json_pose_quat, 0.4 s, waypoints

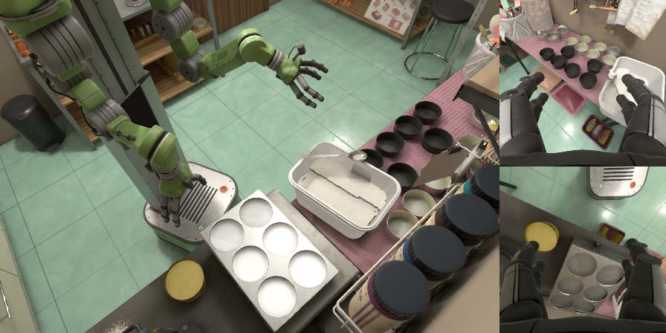R 363 -281 249, 0 0 -100, 0 100 0, 126, tips 18 -74 147, 18 74 147, -18 74 147, -18 -74 147. L 590 210 338, 83 18 -53, 21 -98 0, 117, tips 18 67 147, 18 -66 147, -18 -66 147, -18 66 147. Base. Camera 782 -569 1032, -31 49 -82, 90 43 -8
{"right": {"position": [0.363, -0.281, 0.249], "rotation": [0.001, 0.000, -1.000, -0.001], "gripper": 0.126, "thumb": [0.018, -0.074, 0.147], "index": [0.018, 0.074, 0.147], "middle": [-0.018, 0.074, 0.147], "ring": [-0.018, -0.074, 0.147]}, "left": {"position": [0.590, 0.210, 0.338], "rotation": [0.051, -0.870, -0.092, -0.481], "gripper": 0.117, "thumb": [0.018, 0.067, 0.147], "index": [0.018, -0.066, 0.147], "middle": [-0.018, -0.066, 0.147], "ring": [-0.018, 0.066, 0.147]}, "base": [0.000, 0.000, 0.000]}

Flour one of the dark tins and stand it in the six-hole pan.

{"right": {"position": [0.362, -0.281, 0.249]}, "base": [0.065, 0.108, -0.125]}
